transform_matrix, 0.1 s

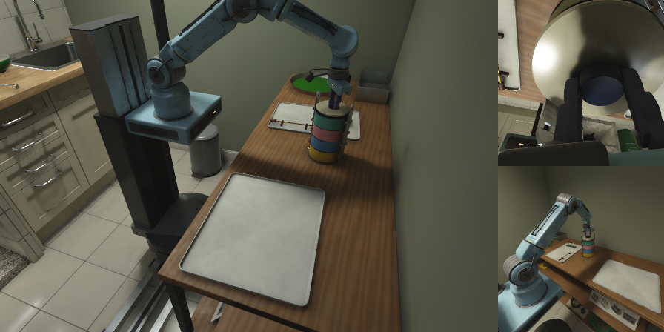R 680 61 223, -2 1 -100, 50 -87 -1, 33. Camera 725 -915 659, -27 74 -61, 94 34 0
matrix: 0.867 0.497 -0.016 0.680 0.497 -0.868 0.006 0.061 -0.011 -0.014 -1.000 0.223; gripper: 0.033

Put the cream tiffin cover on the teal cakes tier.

matrix: 0.867 0.497 -0.012 0.680 0.497 -0.867 0.008 0.061 -0.007 -0.013 -1.000 0.220; gripper: 0.000
